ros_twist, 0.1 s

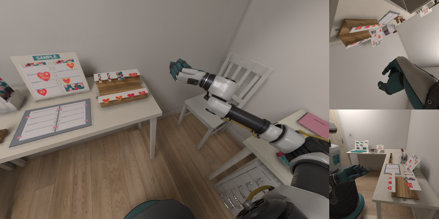R 581 -311 1062, 95 0 32, 8 97 -25, 12, tips 15 28 124, 15 66 125, 7 43 75, -10 40 66, -21 39 59. Base. Head -26 34. Camera 176 -43 1262, 60 -36 -71, -43 -90 9

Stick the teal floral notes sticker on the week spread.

twist: {linear: {x: 0.000, y: 0.000, z: 0.000}, angular: {x: 0.00, y: 0.00, z: 0.00}}
gripper: {position: 0.012}
thumb: {thumb_x: 0.000, thumb_y: 0.000, thumb_z: 0.000}
index: {index_x: 0.000, index_y: 0.000, index_z: 0.000}
middle: {middle_x: 0.000, middle_y: 0.000, middle_z: 0.000}
ring: {ring_x: 0.000, ring_y: 0.000, ring_z: 0.000}
little: {little_x: 0.000, little_y: 0.000, little_z: 0.000}
cmd_vel: {linear: {x: 0.000, y: 0.000}, angular: {z: 0.00}}
head: {pan: 0.00, tilt: 0.00}
